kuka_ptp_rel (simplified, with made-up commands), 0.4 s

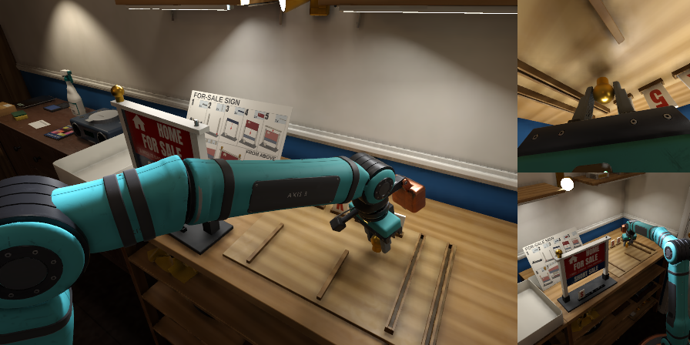R joints 21 13 92 0 54 0, 804 -292 53, 33 -13 -94, 37 93 0, 34. Base. Camera 202 -448 600, 64 57 -52, 65 -76 -4

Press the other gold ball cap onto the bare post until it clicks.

PTP_REL {A1 -1.91, A2 -5.44, A3 -0.48, A4 0.48, A5 6.02, A6 -1.36}
GRIP(0.0)
